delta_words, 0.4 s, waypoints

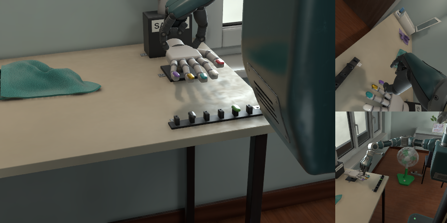R 22 383 1066, -12 98 18, -96 -7 -26, 33, tips 15 14 122, 16 80 124, 6 43 76, -10 40 66, -21 39 59. Base. Camera 534, -1 46 89, 100 2 0

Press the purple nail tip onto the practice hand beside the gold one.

R right 22 up 27 near 62 tipaway 15 tipleft 1 open 9t500493497i499505495m500500497r500500500l500500501 B500500500
